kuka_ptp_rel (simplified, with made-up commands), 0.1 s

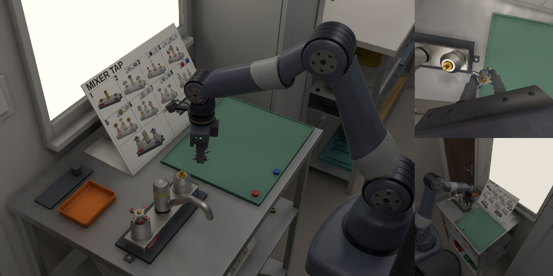R joints -16 37 79 0 64 -18, 527 132 960, 0 -1 -100, 56 -83 1, 33. Torso joints 496. Base. Camera -145 928 1917, 48 -59 -65, -77 -64 1

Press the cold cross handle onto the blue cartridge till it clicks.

PTP_REL {A1 -1.93, A2 0.30, A3 -2.30, A4 0.40, A5 2.14, A6 -2.80}
GRIP(16.8)
